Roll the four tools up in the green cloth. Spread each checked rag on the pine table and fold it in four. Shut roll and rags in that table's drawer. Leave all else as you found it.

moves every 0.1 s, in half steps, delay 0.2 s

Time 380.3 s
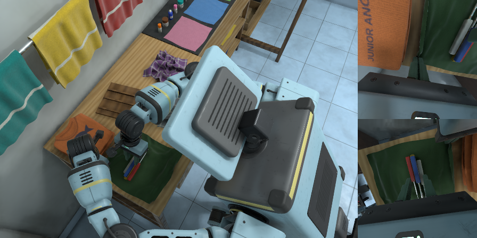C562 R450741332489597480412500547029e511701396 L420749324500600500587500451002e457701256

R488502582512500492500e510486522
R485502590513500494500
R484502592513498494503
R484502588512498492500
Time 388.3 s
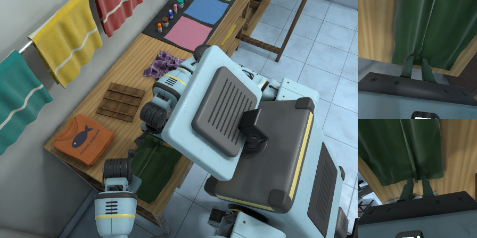C562 R475747354500600500412500547022e520699416 L450749306500600500588500452022e462701230

R528496483500500500504 L528496485500500500504
R543504474 L543504479
R555506467e503490501 L556506473
R562506462e500488496 L559508471
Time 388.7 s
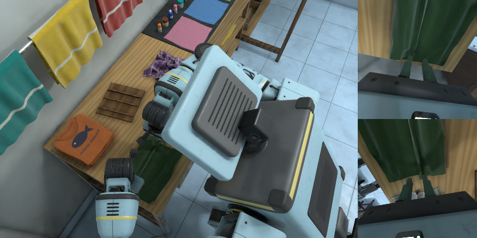C562 R481746350500600500412500547026e520698416 L456747303500600500588500452026e463701227

R558506463500500500504 L558506472500500500504
R546506471 L545506478
R531504482 L530504484
R516500491 L516502493
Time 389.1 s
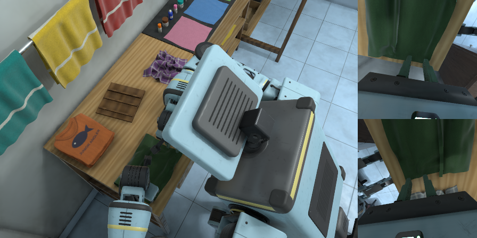C562 R492747343499600500412499547030e520696415 L467748298499600500588501452030e466701221

hold
R500500500
hold
R500502500500500500497 L498500501500500500497
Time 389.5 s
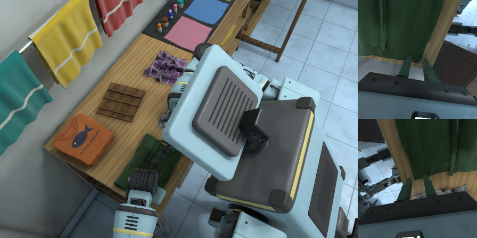C562 R495747341500600500412500547030e520696414 L470748297500600500588500452030e466701220

R498506501 L497506499
R498512501 L496514495
R497520503 L495520494
R497526503500500500497 L495524494500500500497
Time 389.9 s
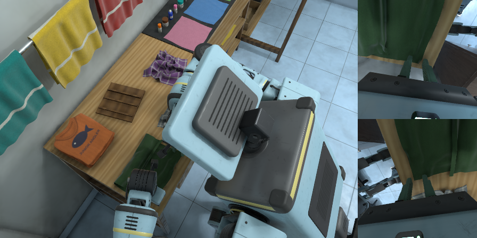C562 R495749342500600500412500547027e520697414 L469750296500600500588500452027e467702219

R497522503 L495522494
R497516503 L496516495
L497508497500500500497
R500502500500500500497
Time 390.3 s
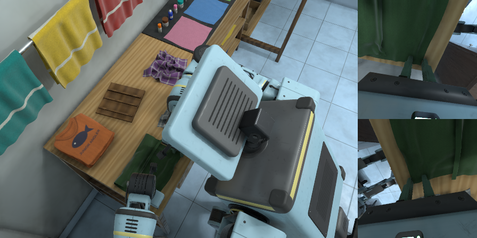C562 R494753342500600500412500547024e519700415 L469754295500600500588500452024e467704218

hold
hold
R496504502500500500497 L496504502500500500497
R495504502 L495504502
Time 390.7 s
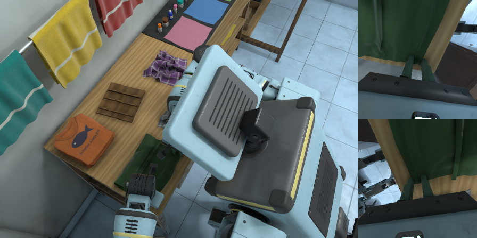C562 R494753342500600500412500547018e519700415 L468754295500600500588500452018e467704218

R493504503500500500497 L493504503498500501497
R493504503 L493504503
R493504503500502500497 L495504502500500500497
L495504502
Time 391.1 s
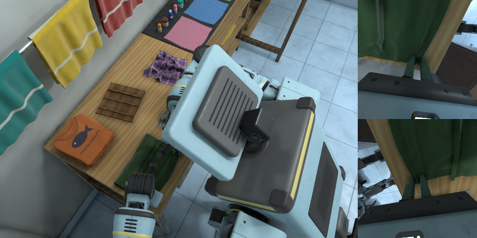C562 R493753343500600500412500547015e520700415 L467754295499600500588500452015e467704219

R497504503502500499497 L495504502500500500497
R495504504
R496504502500500500497 L498504501499500498497
hold
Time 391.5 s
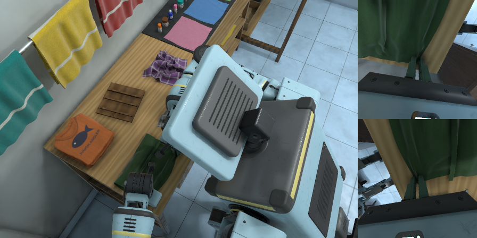C562 R492753343500600500412500548003e519700415 L467754296500600500588500452003e467704219

R500504500500500500505 L500504500500500500504
R500504500500500500497 L500504500500500500497
R500504500500500500497
L498504501
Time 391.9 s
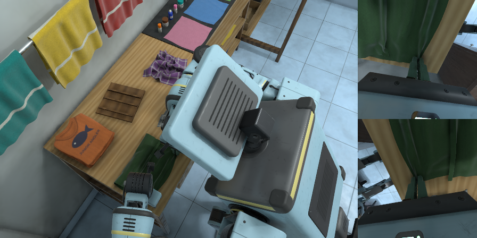C562 R492753343499600500412499548002e520700415 L466754296500600500588500452002e467704219

hold
hold
R498502501 L500502500500500500507
R498502501499500498507
hold
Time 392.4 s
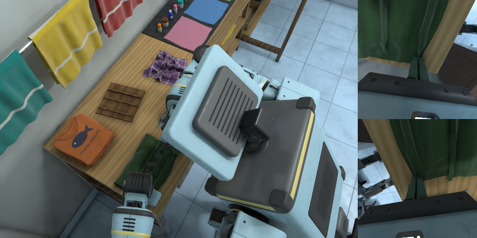C562 R492753343499600500412500548002e520700415 L466754296500600500588500452003e466704219

hold
hold
hold
R496484502 L497484499
R491464504 L494466501e501478502
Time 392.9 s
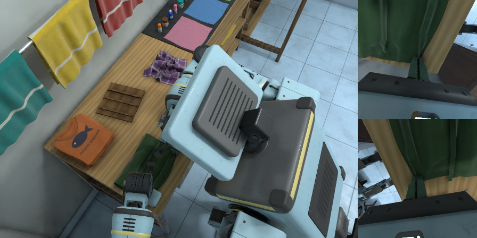C562 R492753343500600500412500548002e520701415 L466754296500600500588500452003e466704219

R485448507e503470497 L485448507
R477440512e504464494 L477438512
R458432523 L460432522
R440432533 L440432533
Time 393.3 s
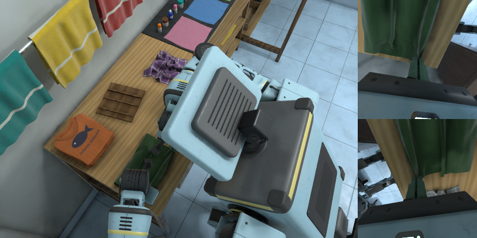C562 R488741345500600500412500548002e520695415 L462742298500600500588500452003e466700221

R425450542502500499500 L425450542
R417468546e495488485 L417468546e481480561
R427490541e494496487 L426490540e485488550
R440508533e493506490 L440506531e487500541
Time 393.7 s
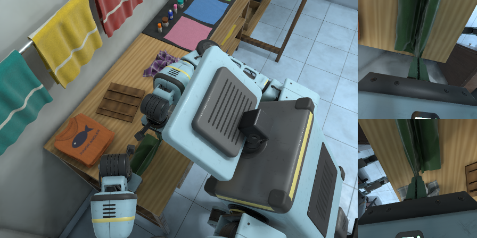C562 R473731353501600500412501548002e520691412 L448733306501600500588499452003e462695232

R447526528e491516491 L447524528e488510536
R447536528 L449536527e488514536
R458540523 L460542522e490514526
R472542517 L472542517
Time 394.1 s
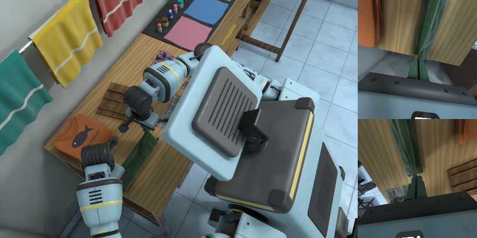C562 R460737361501600500412501548002e518694410 L434738313501600500588499452003e460696241

R484542509 L483542510
R493544503 L491544504
R500540500 L498540501
R505536498 L505534498
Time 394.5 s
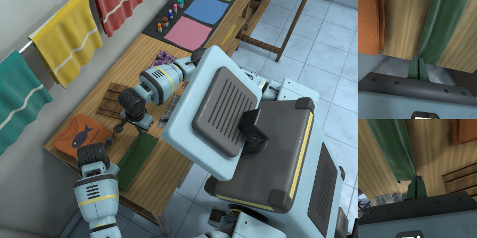C562 R457746363500600500412500548002e517699409 L431747315500600500588500452003e458700244

R507526497 L507528497
R507520497 L506520495
R507514497 L506512495
R506508495 L508508494
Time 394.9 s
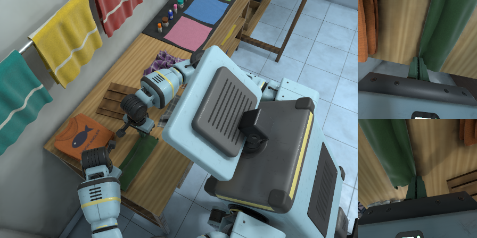C562 R458751362500600500412500548002e517703411 L432753314500600500588500452003e458703242

R505504496
L502502499
hold
hold
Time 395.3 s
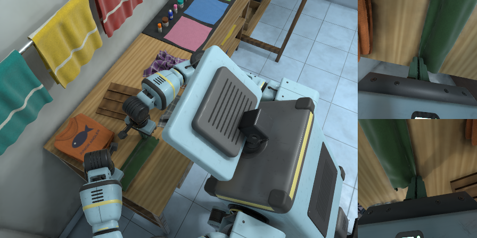C562 R459752361500600500412500548003e517703411 L433753314500600500588500452003e458704241

R499500503500500500510 L498500501500500500510
R497500503 L496500502
R495500502 L495500502
R493500503500500500506 L493500503500500500505
R493500503 L491500504
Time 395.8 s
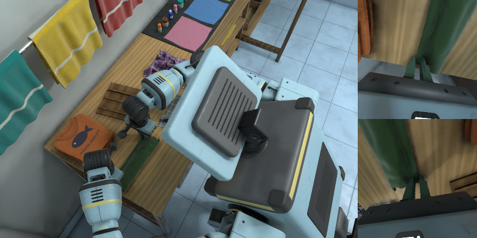C562 R458752362500600500412500548018e517703411 L432753314500600500588500452018e458704241

R491500504 L492498506
R491500504 L492498506
R492498506 L492498506
R492498506 L492498506
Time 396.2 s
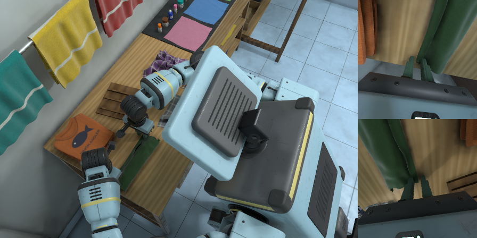C562 R456752363500600500412500548018e516703410 L431753315500600500588500452018e458704243

R492498506e502492499 L492498506500500500503
R495498502 L493498503
R495496502500500500503 L496496502500500500506
R497488503 L498488501
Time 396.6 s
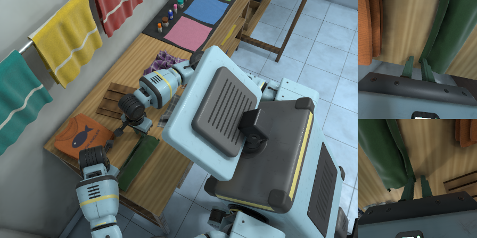C562 R455752364500600500412500548018e516702410 L429753316500600500588500452026e458704245

R502480504 L501478502500500500507
R502470504 L503468503e502480504
R502464505 L503464503500500500506e502474505
R505466506 L504466505
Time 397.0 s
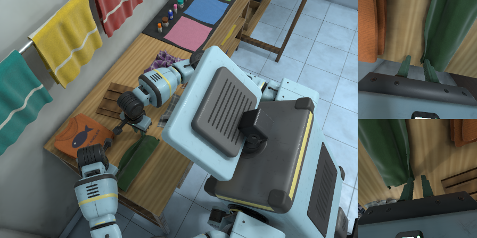C562 R455747365500600500412500548021e516701409 L429748316500600500588500452034e458701245

R506470508 L507474506500500500507
R510478517 L512486508
R517482529500500500503 L517496510500500500507
R527486547 L526498515
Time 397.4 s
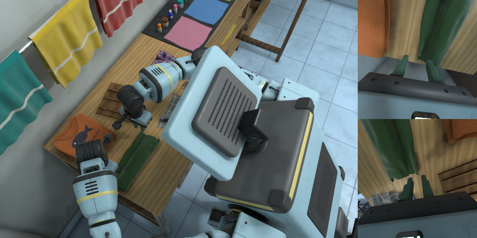C562 R457740368500600500412500548021e518697411 L431742318500600500588500452053e458698247

R538486562e540494561 L534498518500500500507
R546486574e551494569 L540498522
R548488579e554494568 L545498522500500500507
R549490581e557496564 L545500524
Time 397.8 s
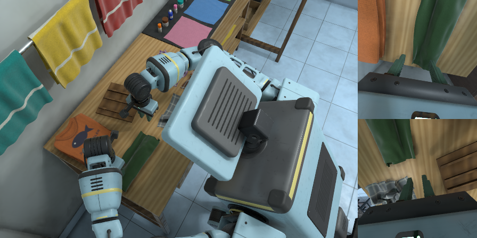C562 R466737382500600500412500548024e526696424 L439742322500600500588500452067e458698248

R550490578 L545498522500500500507
R545494572 L541500519
R539494564 L534498518500500500507
R529496546 L525500513
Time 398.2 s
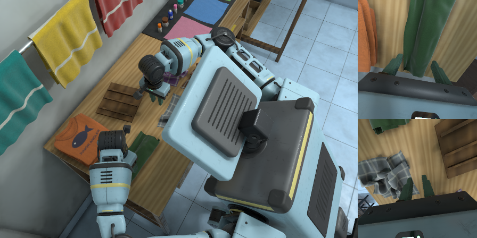C562 R475736397500600500412500548024e539696437 L448742326500600500588500452075e458697250

R517498529 L517500508
R508498514
hold
hold
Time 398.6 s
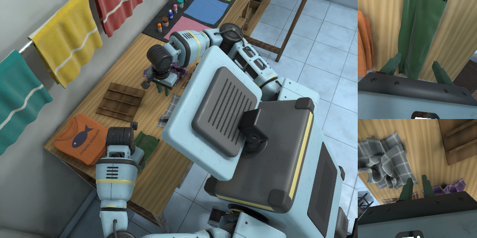C562 R479735404500600500412500548024e544697441 L451742328500600500588500452082e458697252

hold
L502510499500500500497
L503520501
L503526501500500500497
L502528499
